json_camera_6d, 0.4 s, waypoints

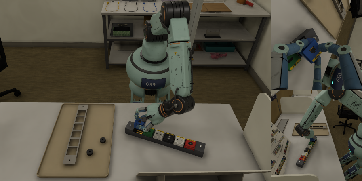R 15 135 1056, -66 33 68, -1 -90 43, 33, tips 0 -30 147, 10 5 141, -26 18 147. Base. Camera 855, 2 -79 -62
{"arm": {"position": [0.015, 0.135, 1.056], "rotation": [-0.753, -0.276, -0.597, -0.011, -0.902, 0.431], "gripper": 0.033, "thumb": [0.000, -0.030, 0.147], "index": [0.010, 0.005, 0.141], "middle": [-0.026, 0.018, 0.147]}, "base": [0.000, 0.000, 0.000]}

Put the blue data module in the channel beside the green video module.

{"arm": {"position": [0.016, 0.138, 1.059], "rotation": [-0.758, -0.278, -0.589, -0.014, -0.897, 0.442], "gripper": 0.018, "thumb": [0.000, -0.017, 0.142], "index": [0.010, 0.006, 0.140], "middle": [-0.015, 0.001, 0.140]}, "base": [0.000, 0.000, 0.000]}
